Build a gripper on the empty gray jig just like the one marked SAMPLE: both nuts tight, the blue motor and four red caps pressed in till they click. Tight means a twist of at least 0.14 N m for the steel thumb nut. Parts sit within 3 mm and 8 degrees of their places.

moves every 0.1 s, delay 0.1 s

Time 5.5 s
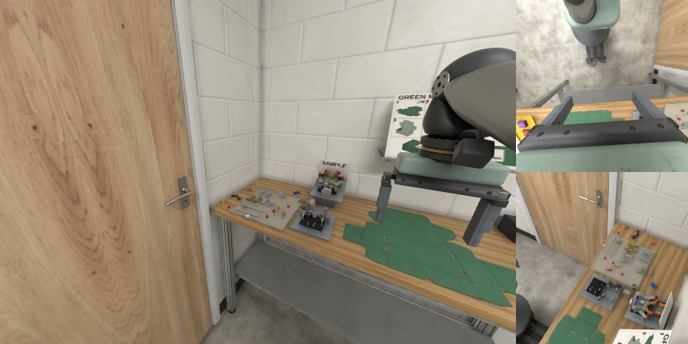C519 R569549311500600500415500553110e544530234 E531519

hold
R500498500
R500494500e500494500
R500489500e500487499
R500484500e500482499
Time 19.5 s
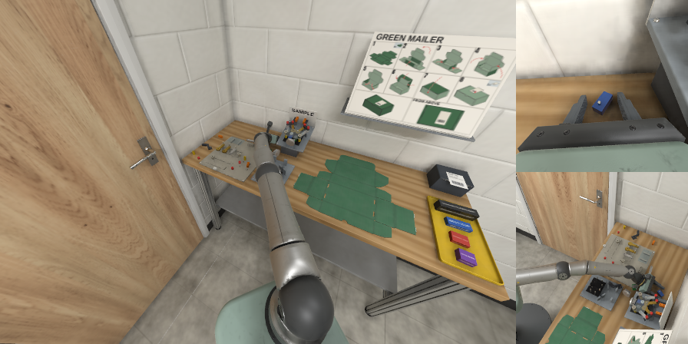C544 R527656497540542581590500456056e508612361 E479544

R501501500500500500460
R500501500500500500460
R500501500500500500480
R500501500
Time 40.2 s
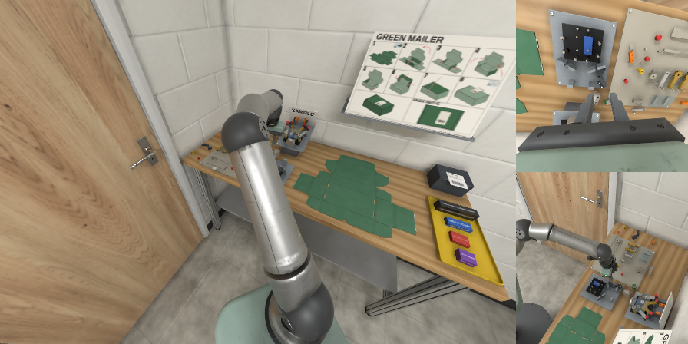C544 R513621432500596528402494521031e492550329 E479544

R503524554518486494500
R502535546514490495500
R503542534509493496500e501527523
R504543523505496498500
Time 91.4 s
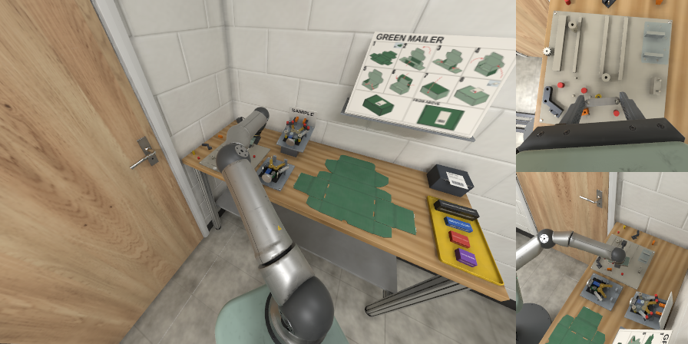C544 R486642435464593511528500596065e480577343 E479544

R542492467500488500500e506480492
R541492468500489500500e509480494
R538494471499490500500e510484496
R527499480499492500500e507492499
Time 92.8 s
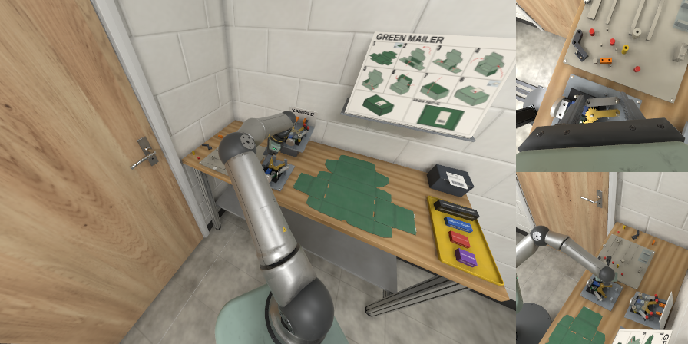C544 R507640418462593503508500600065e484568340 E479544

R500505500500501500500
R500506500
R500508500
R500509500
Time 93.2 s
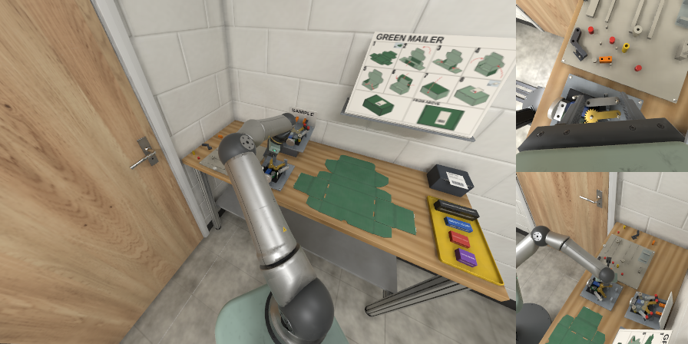C544 R507643418462593503508500600065e484569341 E479544

R500508500
R500508500
hold
hold
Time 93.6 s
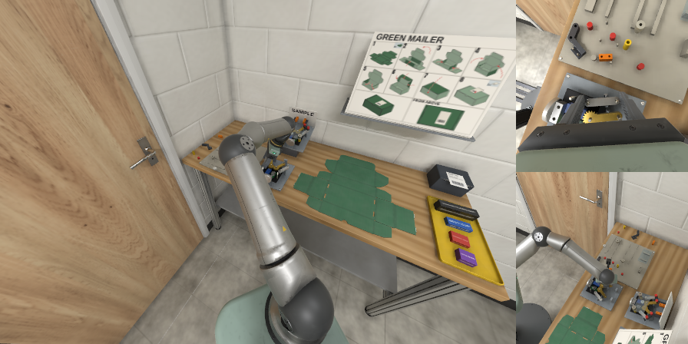C544 R507646418462592503508500600065e484570341 E479544

R500501500
hold
hold
R500501500500500500510
R500501500500500500507
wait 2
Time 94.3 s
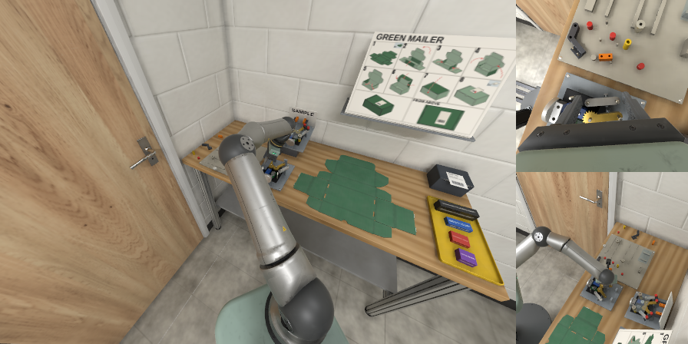C544 R507646418462592503509500600072e484570341 E479544

hold
hold
R500492500
R500483500
R498469500500498499500e500490493
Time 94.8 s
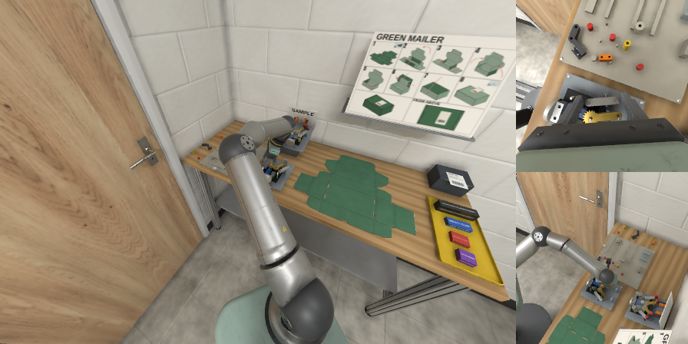C544 R507643418462593503508500600072e484568340 E479544

R492458500501496498460e498486490
R480457499504490496460e493484485
R467463498506483495477e487487482
R456474498507477493500e481492482
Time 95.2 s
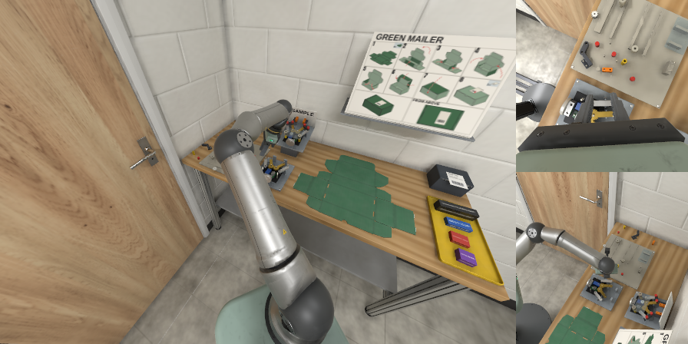C544 R499625418467594503493495600031e481562334 E479544

R451483498508473491500e478497483
R448491498507471491500e478502485
R447497498506471491500e479506488
R448501498505471491500e480509490
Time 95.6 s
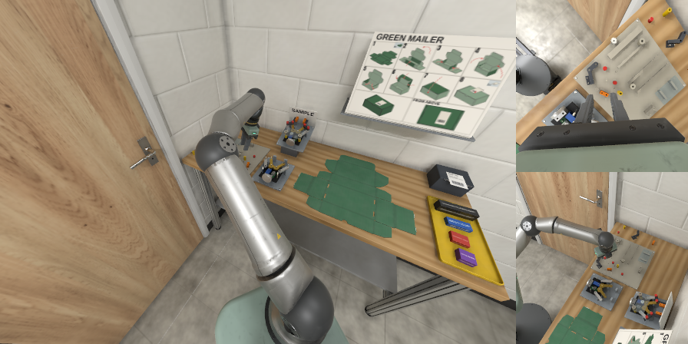C544 R477620417479598501451489586031e471563328 E479544

R447504498505471491500e481512493
R448510498504471491500e482516496
R451516498502472492500e484520500
R456526498501475493500e485523503
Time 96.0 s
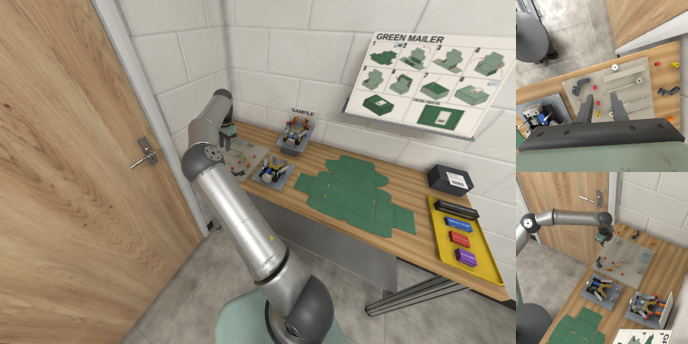C544 R454624417493600500418494556031e464570327 E479544

R462534498501478494500e485525503
R472541499501485496500e486524502
R484543500500491498500e489521500
R494533500500496499500
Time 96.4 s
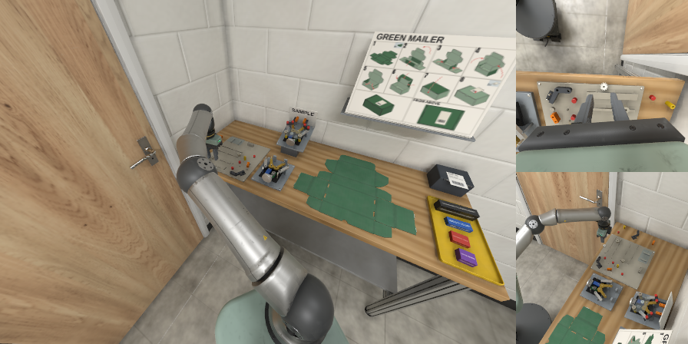C544 R441641417500600500406500534031e458580328 E479544

R498520500
R500509499
R500504500
R500501500
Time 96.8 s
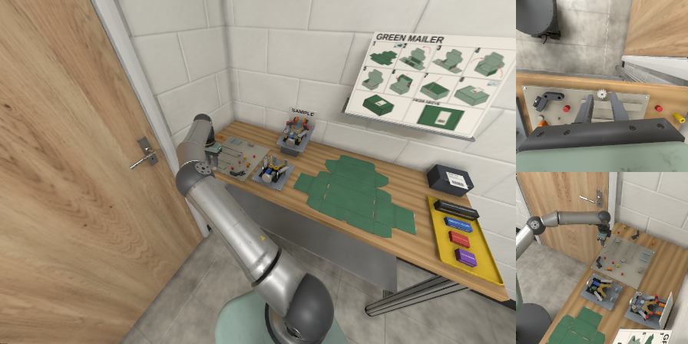C544 R441647416500600500406500534031e457582328 E479544

hold
hold
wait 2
R500508500
R501516500
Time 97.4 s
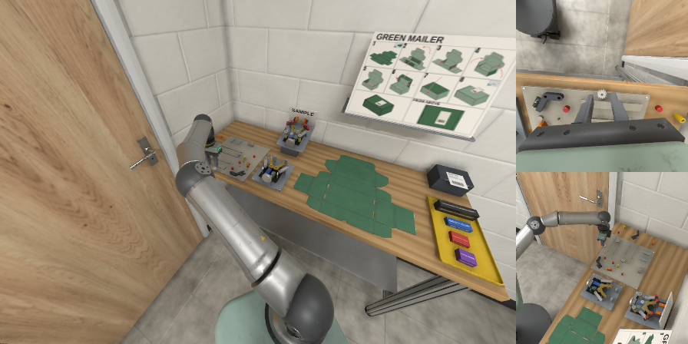C544 R441648417500600500406500534031e456583328 E479544

R501519499
R500516500
R500510500
hold
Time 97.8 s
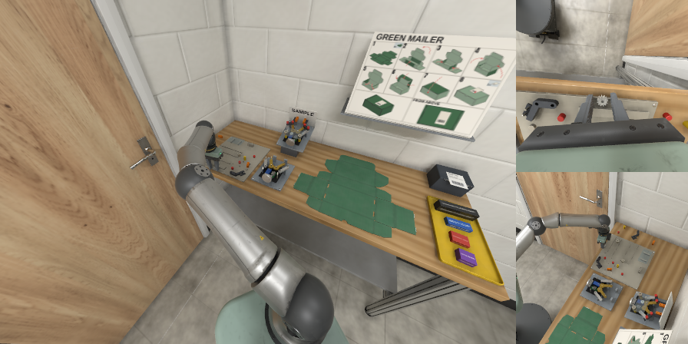C544 R441655416500600500406500534031e455585328 E479544

hold
R500500500500500500469
R500500500
hold
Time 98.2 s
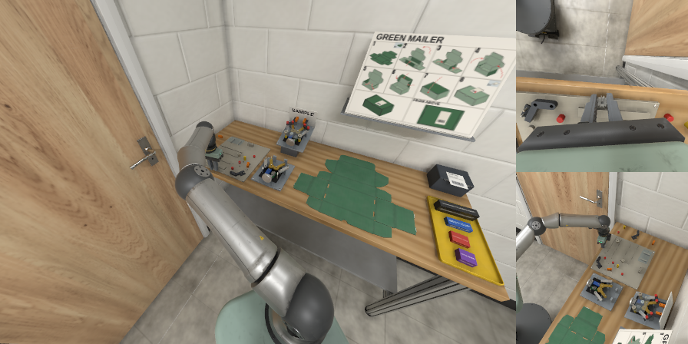C544 R441655416500600500406500534017e455585328 E479544

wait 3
R500492500
R501483500
R509471499e504487497
R518463498e505481494
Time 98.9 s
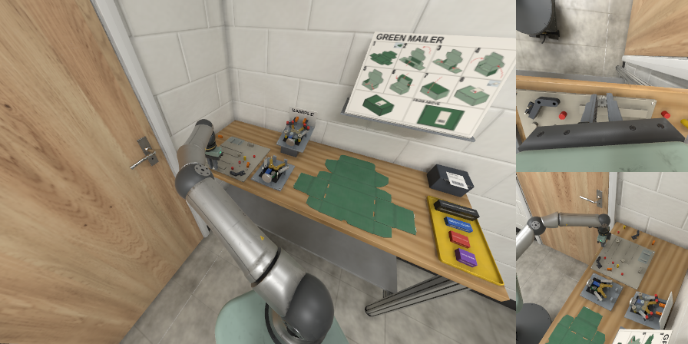C544 R442650416500600500406500534017e456582327 E479544

R531464495
R542472494
R548481493
R552488492e509480493
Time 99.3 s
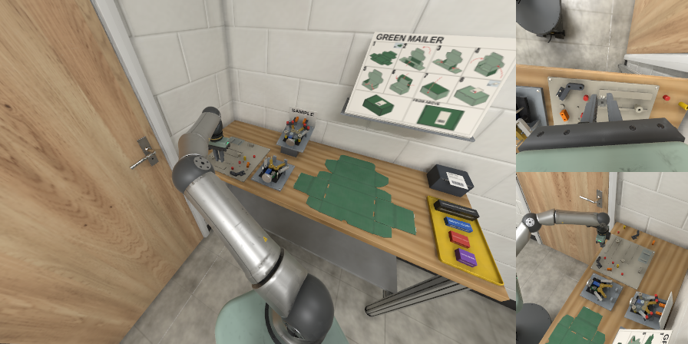C544 R457636414500600500406500534017e460570323 E479544

R553494492e509484495
R553497492e510485498
R554498492e512486501
R554500493e514487503
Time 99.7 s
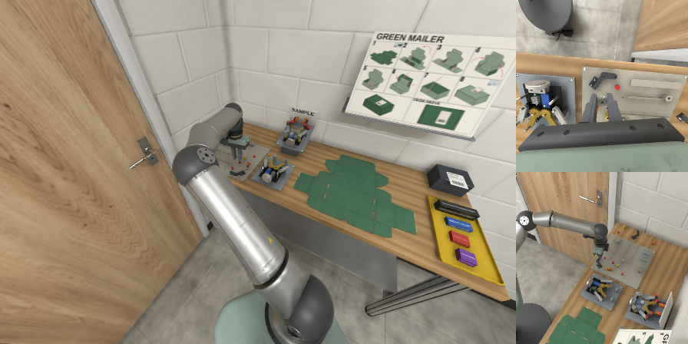C544 R480633410500600500406500534017e465563322 E479544

R553502492e514490505
R552504492e515491506
R548511493e514496509
R541518495e511501511
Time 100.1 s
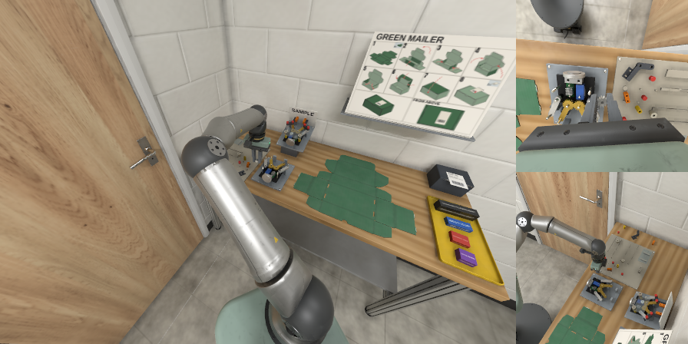C544 R503635406500600500406500534017e471559324 E479544

R525519497
R510515498
R501509499
R500504500
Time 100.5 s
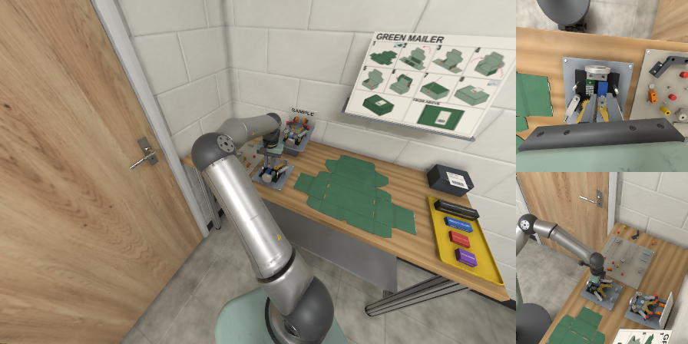C544 R512642405500600500406500534017e473560327 E479544

R500502500
hold
hold
hold
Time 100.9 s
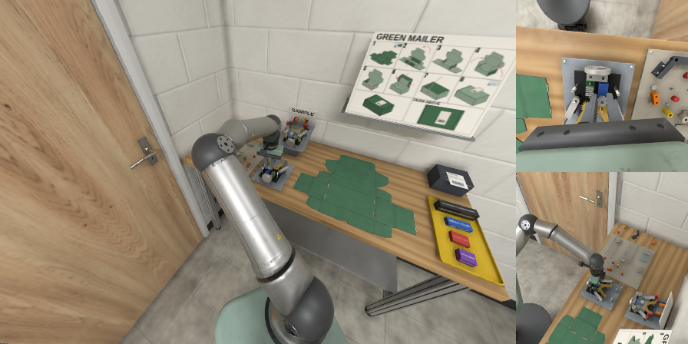C544 R512643405500600500406500534017e473560327 E479544

hold
R500502500
R499504500
R499506500
R500506500
hold
